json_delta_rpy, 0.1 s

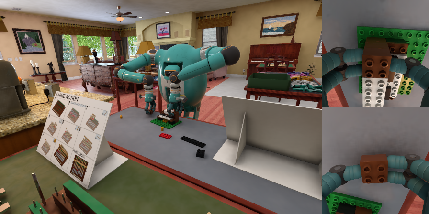R 343 -59 17, 1 1 -100, -98 -21 -1, 26, tips 0 -23 129, 12 20 130, -12 20 130. L 367 154 51, 1 -2 -100, 99 -16 1, 26, tips 0 23 129, 12 -20 129, -12 -21 129. Base. Camera 1183 609 436, -78 -53 -33, -55 83 -4

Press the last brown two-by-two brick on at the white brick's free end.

{"right": {"grip": 0.09}, "left": {"position": {"x": 0.0, "y": 0.0, "z": 2.3}, "grip": 0.19, "thumb": {"thumb_x": 0.0, "thumb_y": 6.0, "thumb_z": 2.1}, "index": {"index_x": 0.0, "index_y": -5.0, "index_z": 1.1}, "middle": {"middle_x": 0.0, "middle_y": -5.0, "middle_z": 1.2}}}
